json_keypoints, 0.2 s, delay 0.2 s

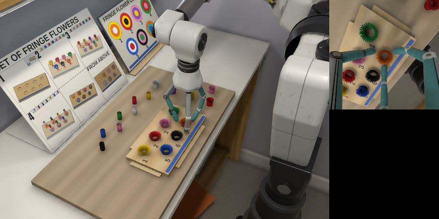R 337 -60 47, 0 0 -100, -100 -4 0, 44, tips 0 -29 199, 25 14 199, -25 15 199. Base. Camera 10 626 756, 38 -65 -66, -86 -51 0
{"arm": {"points": [336.9, -59.5, 166.6, 369.2, -58.4, 46.6, 304.9, -61.0, 46.6], "thumb": [0.0, -28.5, 199.4], "index": [24.7, 14.4, 199.2], "middle": [-24.6, 14.6, 199.2]}, "base": [0.0, 0.0, 0.000]}

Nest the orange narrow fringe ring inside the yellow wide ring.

{"arm": {"points": [342.8, -71.0, 191.9, 375.4, -69.9, 71.9, 310.5, -72.5, 71.8], "thumb": [0.0, -28.6, 199.4], "index": [25.4, 14.8, 199.1], "middle": [-24.5, 14.5, 199.2]}}
